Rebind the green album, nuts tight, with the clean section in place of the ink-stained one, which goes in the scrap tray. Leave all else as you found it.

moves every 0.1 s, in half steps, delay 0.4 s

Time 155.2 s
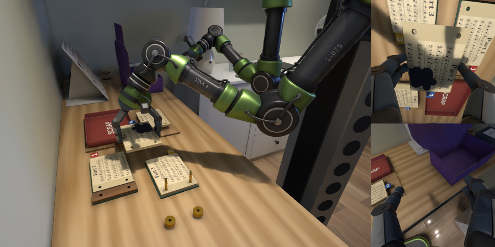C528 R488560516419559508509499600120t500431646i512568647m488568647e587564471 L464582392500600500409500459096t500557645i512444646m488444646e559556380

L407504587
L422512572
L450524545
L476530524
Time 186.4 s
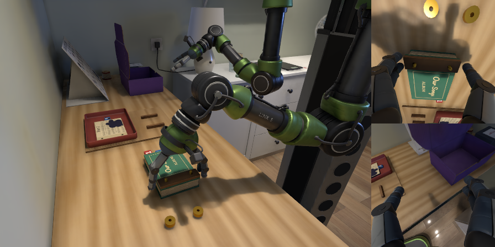C528 R488560516419559508509499600120t500431646i512568647m488568647e587564471 L498591354498600505409500458119t500569645i512433647m488433647e595565370

L503462499
L503458499
L503466499
L502478501
hold
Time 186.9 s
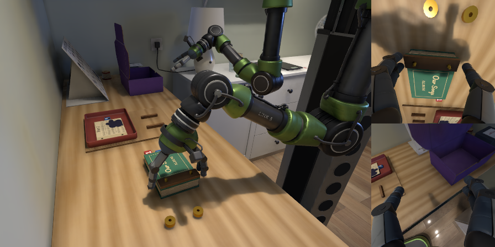C528 R488560515419559508509499600120t500431646i512568647m488568647e587564471 L498590354498600504409500458119t500569646i512433647m488433647e594565369

hold
hold
hold
hold
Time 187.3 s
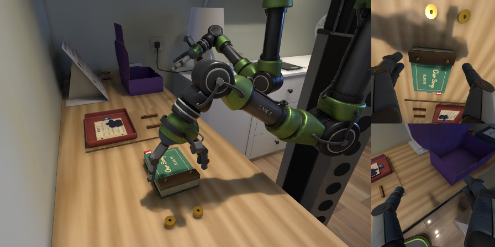C528 R488560516419559508509499600120t500431646i512568647m488568647e587564471 L498584354498600504409500458119t500569646i512433647m488433647e592565369

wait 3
Re504492497 Le502492501
hold
R503500499e506480492 L503500499e508482502
Re509476491 Le511478501
Re510468489 Le513470501
Re510466489 Le513468501
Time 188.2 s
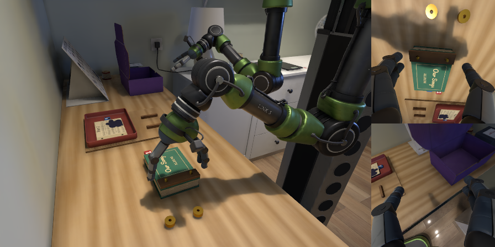C528 R488560515419559508509499600120t500431646i512568647m488568647e587564471 L498584354498600504409500458119t500569646i512433647m488433647e592565369

Re510462489 Le514464502
R502500501e510458489 Le514462502
Re510454489 Le514456502
Re510450489 L500502500e514454502
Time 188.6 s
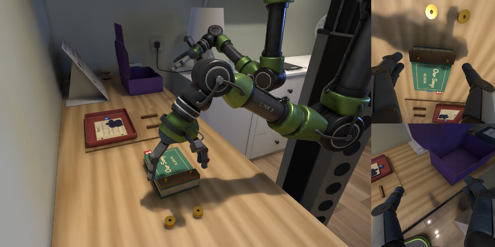C528 R488560515419559508509499600120t500431646i512568647m488568647e588561470 L498584354498600505409500458119t500569646i512433647m488433647e593561369

Re510448489 Le514450502
Re510446489 Le514448502
Re509444491 Le514446502
Re509442491 Le513446501
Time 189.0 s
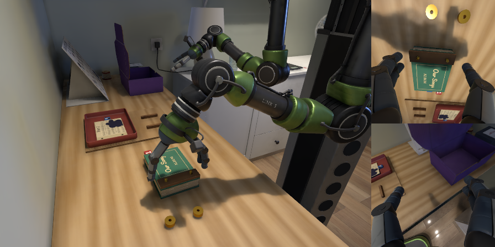C528 R488560516419559508509499600120t500431646i512568647m488568647e589554468 L498584354499600505409501458119t500569646i512433647m488433647e596555370

Re508442493 Le513444501
Re505442494 Le510444502
Re504442495 Le508444502
Re504444497 Le506444501
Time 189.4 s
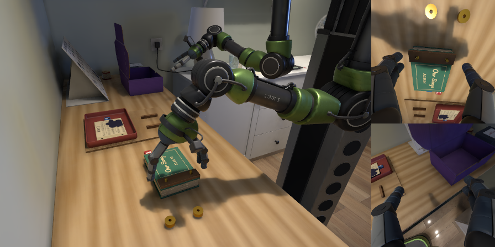C528 R488560516419559508509499600120t500431646i512568647m488568647e591545466 L497584354499600505409501458119t500569646i512433647m488433647e598547370

Re502444496 Le506444501
Re501444498 Le504444500
Re500444500 Le502444501
Re499444502 Le502444501
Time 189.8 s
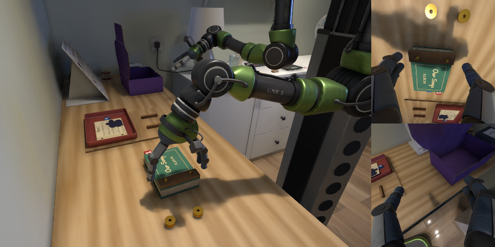C528 R488560516419559508509499600120t500431646i512568647m488568647e592536465 L497584354499600505409501458119t500569646i512433647m488433647e599538370

Re499444502 Le500444500
Re496444503 Le498444499
Re496446505 Le496444498
Re496446505 L503496499e496444500
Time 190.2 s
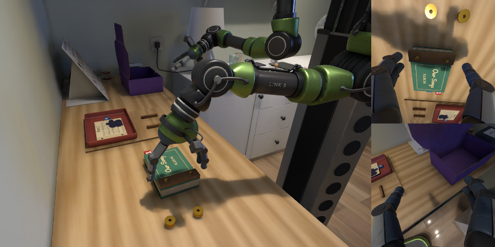C528 R488560516419559508509499600120t500431646i512568647m488568647e592527465 L497584354499600505409501458119t500569646i512433647m488433647e600529370

Re495446506 Le494444499
Re494446508 Le492444498
Re494452508 Le492450498
R503498499e495458506 L502498501e492458498
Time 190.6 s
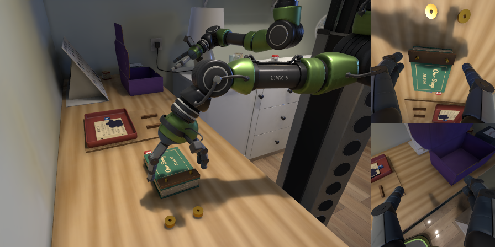C528 R488560515419559508509499600120t500431646i512568647m488568647e592518465 L497584354499600505409501458119t500569646i512433647m488433647e599519370

Re495466506 Le494466499
Re496472505 Le494470499
Re496476505 Le496476500
hold
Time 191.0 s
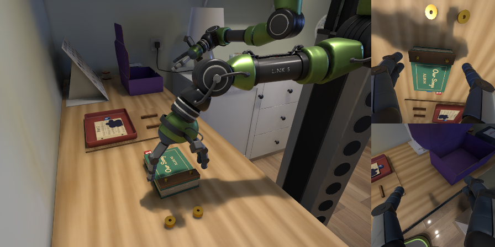C528 R488560516419559508509499600120t500431646i512568647m488568647e591509466 L498584353499600504409501458119t500569646i512433647m488433647e598511370

R502496501e496486503 Le498484499
R502496501
hold
hold
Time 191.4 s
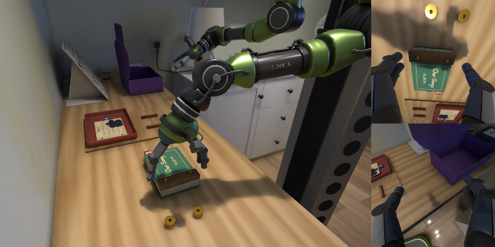C528 R488560515419559508509499600120t500431646i512568647m488568647e590504467 L498584354498600505409500458119t500569646i512433647m488433647e597505370

hold
R483496475500498500500 L504496495500486500500t500496500i500505500m500504500
R463496447500494500500 L508496493500470500500t500489500i500512500m500511500
R442494416502488501500 L510496487500442500500t500489500i500512500m500511500
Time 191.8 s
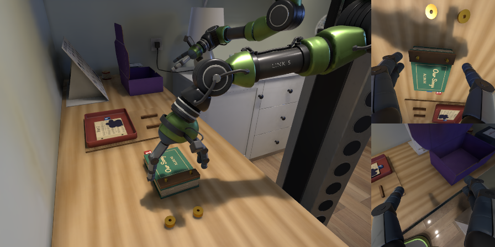C528 R488560516419559508509499600120t500431646i512568647m488568647e590502467 L498584354498600505409500458119t500569646i512433647m488433647e596503370

R432494400502484501500 L514498484501418498500t500489500i500512500m500511500
R429494387504480502500 L513496482499396497500t500490500i500512500m500511500
R434496381504478502500 L514496480499382497500t500490500i500512500m500511500
R445502373504476502500 L513496477499374497500t500490500i500512500m500511500
R458506368502476501500 L516496474501370498500t500490500i500512500m500511500
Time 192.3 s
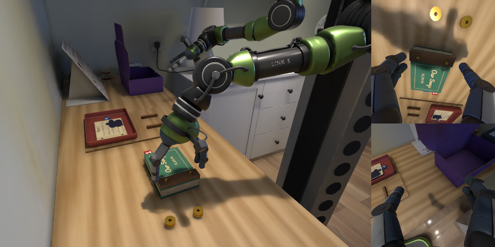C528 R483560509419559506506499600120t500431646i512568647m488568647e591502469 L498584353498600504416501446101t500560646i512442647m488441647e596503370

R473510364504476502500 L517494473501368498500t500489500i500512500m500512500
R485512361504476502500 L520494472501368498500t500489500i500505500m500510500
R499518360504474502500 L520496472501368498500t500496500i500505500m500505500
R510520361504474502500 L522498473501370498500t500495500m500504500
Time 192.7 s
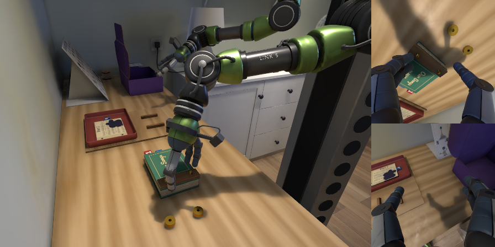C528 R472559490419559498495496600120t500431646i512568647m488568647e592502473 L501584350497600504463502407077t500549646i512455647m488454647e591503370

R515522364502474501500 L520500472503370499500t500497499i500503500
R518524363502474501500 L520504472503370499500t500490498i500507499m500508499
R520524363502476501500 L519508474503370499500t500496499i500503499m500503499
R518524363503476504500 L518514475503370499500t500500501i500499500m500499500
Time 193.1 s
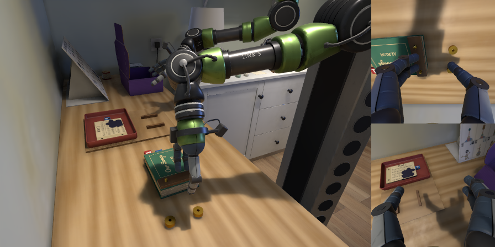C528 R468562467420558489482494598120t500431646i512568647m488568647e591503477 L503583345496600502536503407055t500538646i512465647m488465647e582502368

R518524363503476504500 L516518479502370501500t500503501
R517524364503474504500 L513520482502370501500
R518526367504474502500 L513520486502370501500m500499500
R517530373502474501500 L510520487502370501500
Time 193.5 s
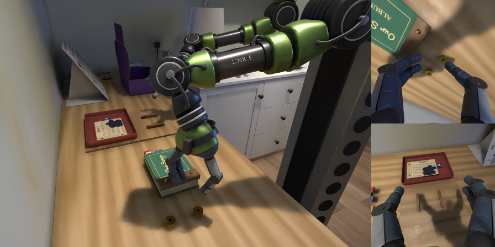C528 R470566445422558479469492595120t500431646i512568647m488568647e590503480 L506584341495600500589505455044t500531645i512470646m488470646e574500365

R516538386502474501500 L511520492501368503500
R515544401501476503500 L508518493501370503500
R512550417503478504500 L509514495499380502500
R511554430501480503500 L507510494499396502500
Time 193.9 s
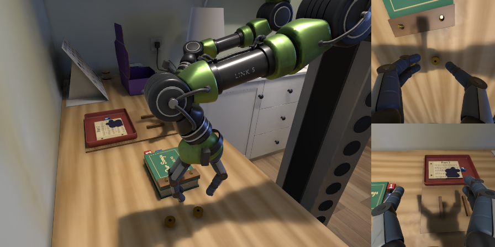C528 R473570422424557470457489589120t500431646i512568647m488568647e584503480 L508587338495600497596505526049t500534646i512467646m488467647e570499360

R508554440502484501500 L506508496499420502500
R508548451502488501500 L505508498501442503500
R506532468 L503504499502466501500
hold
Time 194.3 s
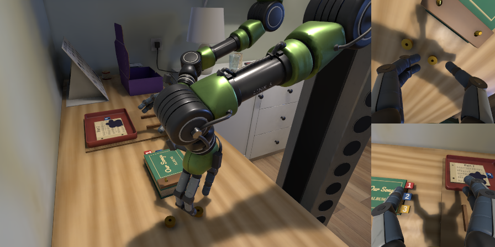C528 R475577404428557461445487583120t500431646i512568647m488568647e574503476 L509591336497600494554506584050t500534646i512467647m488467647e573499358

L502498501500494500500
hold
hold
hold
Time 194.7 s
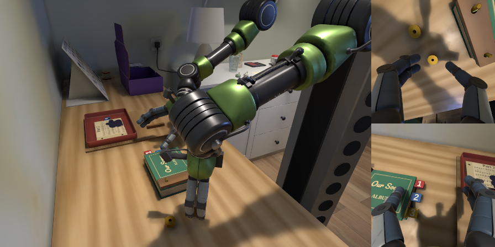C528 R476585395430557456439486578120t500431646i512568647m488568647e565502470 L510592335499600494519507598050t500534646i512467647m488467647e577500359

hold
L502522501t500491500i500508500m500508500
L504540502497500501500t500488500i500512500m500512500
L504540502t500487500i500512500m500512500
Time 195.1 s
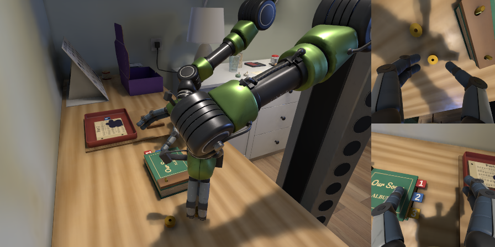C528 R476586395431557456439486578120t500431646i512568647m488568647e565502470 L510592335499600494516506599050t500534646i512467647m488467647e577500359

Lt500487500i500512500m500512500
Lt500492500i500512500m500512500
Lt500495498i500503499m500504499
Lt500489496i500507497m500508497
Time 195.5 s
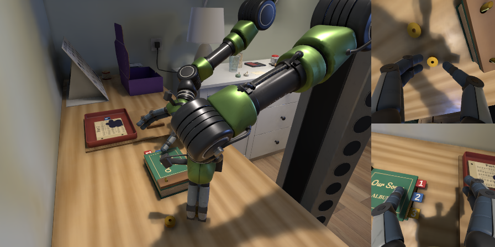C528 R476586395431557456439486578120t500431646i512568647m488568647e565502470 L510596335499600493516507598034t500526646i512475647m488474647e576500358

Lt500483492i500511495m500510495
Lt500483493i500512495m500511495
Lt500485494i500512496m500511496
hold
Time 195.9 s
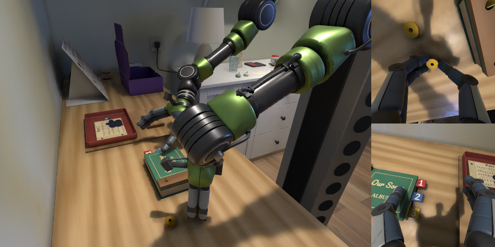C528 R477586395431557456439486578120t500431646i512568647m488568647e565502470 L510598336499600493516507598017t500518645i512483647m488484647e575500358

hold
Lt500491497i500509497m500507498
hold
hold
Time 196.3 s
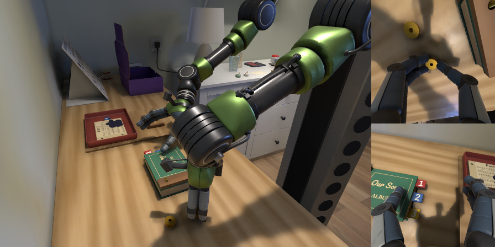C528 R476586395431557456439486578120t500431646i512568647m488568647e565502470 L510598335499600493516508598014t500515644i512483646m488484646e575500358

L502496501500498500500
L502486501500488500500
L501472503500472500500
L501458503500448500500
L501452503500426500500
L501448503500404500500
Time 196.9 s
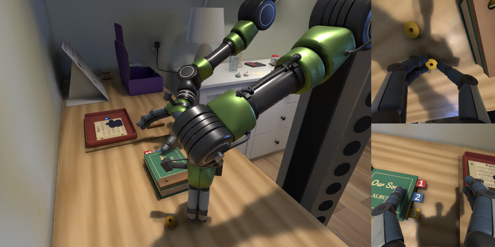C528 R476586395431557456439486578120t500431646i512568647m488568647e565502470 L510598335499600493516508598014t500515644i512483646m488484646e575500358

L500448504499392502500
L498452514501384503500t500490496m500508497
L495460524501382503500t500488495i500511496m500510496
L492472536502380501500t500487495i500512496m500511496
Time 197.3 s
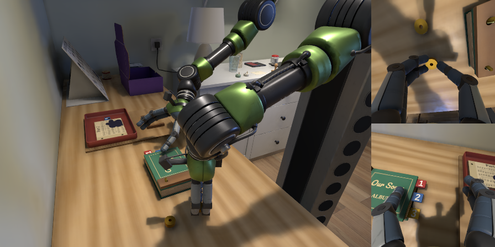C528 R476586395431557456439486578120t500431646i512568647m488568647e565502470 L510593335501600492492508599014t500515644i512483646m488484646e581501360

L491484542500382500500t500486494i500513495
L490492546499392502500
L490496546501404503500
L490498541501426503500
